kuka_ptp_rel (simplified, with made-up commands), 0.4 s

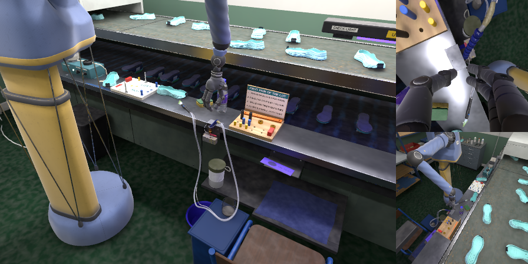R joints 56 98 -104 104 -46 -3 -47, 288 -772 856, -8 5 -100, -76 64 9, 20, tips 0 -22 177, 15 21 178, -15 21 178. Torso joints 915. Base. Camera -1011 -1080 1562, 80 24 -55, 30 -96 1

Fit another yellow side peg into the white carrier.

PTP_REL {A1 3.34, A2 -0.15, A3 -3.57, A4 -11.19, A5 0.60, A6 6.74, A7 -12.17}
GRIP(19.7)
SET_torso({t1 -2.3})
